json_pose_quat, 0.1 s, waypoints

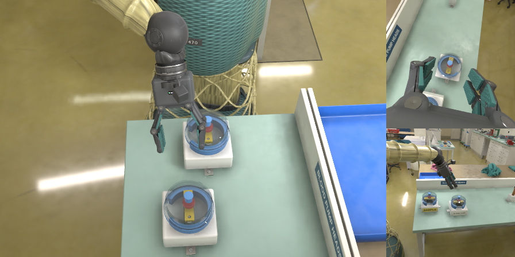R 748 93 267, 49 22 -84, 22 -97 -12, 75. Camera 1302 242 1065, -59 -13 -80, -21 98 0
{"arm": {"position": [0.748, 0.093, 0.267], "rotation": [0.090, -0.956, -0.091, -0.265], "gripper": 0.075}}

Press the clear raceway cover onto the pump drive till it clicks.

{"done": true}
